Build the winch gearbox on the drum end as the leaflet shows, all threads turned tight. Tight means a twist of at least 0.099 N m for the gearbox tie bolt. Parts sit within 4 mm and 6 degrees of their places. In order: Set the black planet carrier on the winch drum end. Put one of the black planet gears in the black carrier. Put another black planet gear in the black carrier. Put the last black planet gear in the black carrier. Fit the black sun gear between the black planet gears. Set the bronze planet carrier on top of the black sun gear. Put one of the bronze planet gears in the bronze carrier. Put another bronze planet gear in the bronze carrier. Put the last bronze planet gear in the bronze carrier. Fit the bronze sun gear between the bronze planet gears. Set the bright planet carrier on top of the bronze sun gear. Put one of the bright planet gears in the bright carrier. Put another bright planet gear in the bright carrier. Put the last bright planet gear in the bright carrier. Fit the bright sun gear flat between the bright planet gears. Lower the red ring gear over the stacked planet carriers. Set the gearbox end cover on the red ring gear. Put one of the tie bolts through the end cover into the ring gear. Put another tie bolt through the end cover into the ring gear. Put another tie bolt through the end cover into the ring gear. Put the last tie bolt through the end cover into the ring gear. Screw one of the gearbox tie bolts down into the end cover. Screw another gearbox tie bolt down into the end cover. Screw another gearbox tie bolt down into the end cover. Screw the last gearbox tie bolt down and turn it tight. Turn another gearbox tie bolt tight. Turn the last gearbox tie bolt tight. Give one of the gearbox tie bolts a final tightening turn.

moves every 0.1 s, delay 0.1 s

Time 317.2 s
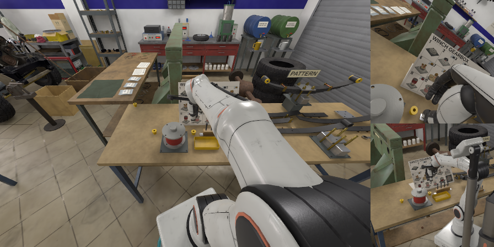C543 R517619387500600504512496599020t522545676i533587678m509587678r486557593l470556583e529536250

R526505507502488499500t499500500r500500501
R525506507502488499500
R524507506502488500500t500499500i500501500
R525508506502487500500
R524508506502488500500
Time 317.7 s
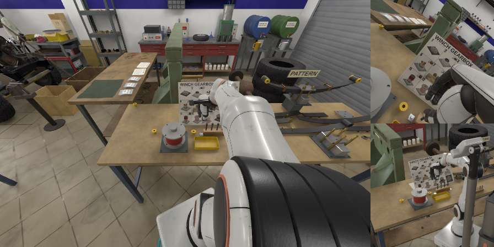C543 R530623391499600507487493599019t521546676i533587678m509587678r486557594l470556585e524535255

R523508506501489500500
R519508505501491500500
R514506504501493500500
R508504502501495500500
hold
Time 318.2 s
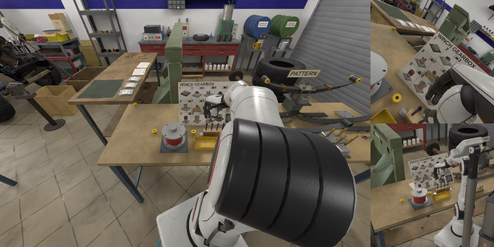C543 R539626394497600509470491595020t521546676i533587678m509587678r486557594l470556585e524534265

hold
hold
hold
hold
R499500499
hold
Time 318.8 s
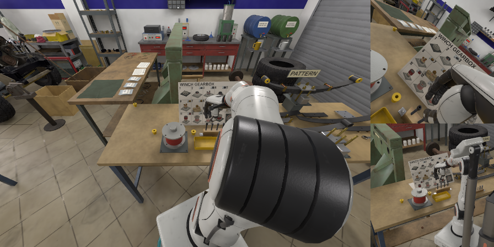C543 R540627394497600509469490594020t521546676i533587678m509587678r486557594l470556585e524534266

hold
R496508499
R493517498
R494521498
R497519499
